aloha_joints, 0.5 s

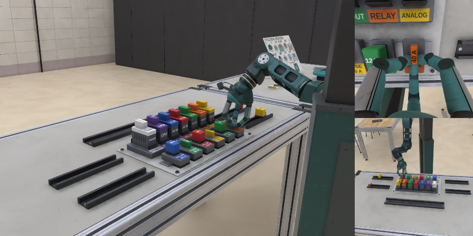R joints -54 3 106 40 -86 110, 237 341 845, 7 15 -99, 59 -80 -8, 3, tips 0 -11 150, 11 7 150, -4 2 148. Torso joints 717. Base. Camera -934 197 1245, 91 28 -31, 30 -95 2
[-0.940, 0.058, 1.848, 0.692, -1.504, 1.928, 0.02, 0.000, -0.011, 0.150, 0.011, 0.007, 0.150, -0.004, 0.002, 0.148, 0.717, 0.000, 0.000, 0.000]

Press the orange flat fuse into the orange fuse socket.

[-0.940, 0.064, 1.835, 0.688, -1.512, 1.932, 0.00, 0.000, -0.012, 0.150, 0.011, 0.007, 0.151, -0.003, 0.002, 0.148, 0.716, 0.000, 0.000, 0.000]
